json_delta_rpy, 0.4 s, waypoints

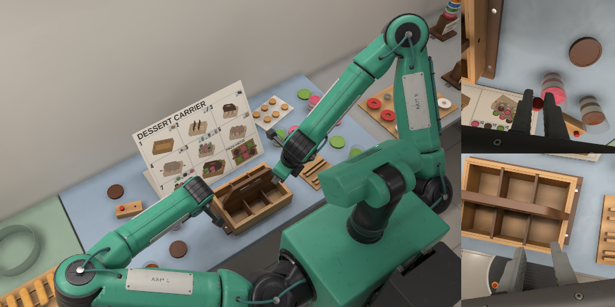R 394 -33 176, 25 9 -96, 37 -93 0, 32. L 459 256 127, 30 4 -95, -13 99 0, 14. Base. Camera -158 456 1280, 52 -30 -80, -53 -84 -3

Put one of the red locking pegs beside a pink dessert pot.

{"right": {"position": {"x": -6.5, "y": -11.0, "z": -36.5}, "rotation": {"roll": 1.7, "pitch": -4.0, "yaw": -20.6}}, "left": {"position": {"x": -7.2, "y": -7.8, "z": -84.3}, "rotation": {"roll": 0.7, "pitch": -8.1, "yaw": -7.5}, "grip": 0.00}, "base": {"forward": 0.2, "left": -0.2, "turn_left": 0.0}}
